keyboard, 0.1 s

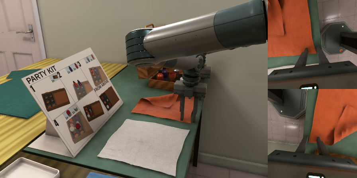R 305 545 1152, -1 100 1, -94 -1 34, 40. L 223 544 933, 0 100 0, 94 0 -35, 40. Base. Camera 558, -1 39 92, 100 3 0

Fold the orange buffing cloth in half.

R> a1 x11 L> a1 w1 x11
